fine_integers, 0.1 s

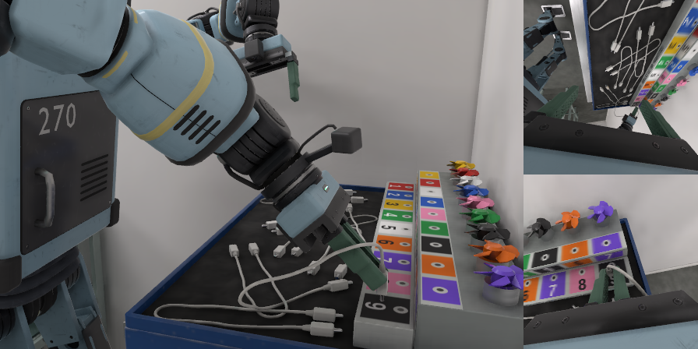R 579 -203 72, 70 -4 -72, -6 -100 0, 11. L 358 209 216, 19 -48 -86, 95 -15 29, 110. Base. Camera 575 -730 310, -22 94 -24, 97 23 0
57857,-20328,7169,28865,-864,11755,1097,35836,20929,21633,20483,16336,-2124,11000,0,0,0

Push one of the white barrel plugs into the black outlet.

58703,-20426,7066,28780,-812,11759,0,35857,20929,21591,20487,16346,-2138,11000,-4,11,-1
